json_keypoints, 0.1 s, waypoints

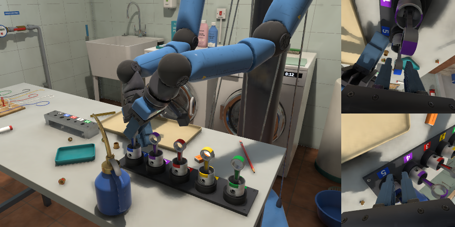R 554 -64 52, 27 55 -79, -13 83 54, 18. L 599 -62 108, 9 -56 -82, 99 15 0, 28. Base. Camera 1036 437 441, -70 -59 -40, -64 77 0
{"right": {"points": [521.3, -129.7, 147.0, 556.5, -79.4, 42.2, 551.7, -47.9, 62.4]}, "left": {"points": [587.9, 5.8, 206.8, 622.6, -58.1, 108.3, 574.8, -65.4, 108.1]}, "base": [0.0, 0.0, 0.000]}

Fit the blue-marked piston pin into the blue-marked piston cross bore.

{"right": {"points": [521.5, -129.7, 146.7, 556.2, -79.5, 41.6, 551.4, -48.0, 61.9]}, "left": {"points": [588.3, 5.5, 206.4, 623.9, -58.3, 108.0, 574.6, -65.9, 107.7]}, "base": [-0.7, -0.3, -0.001]}
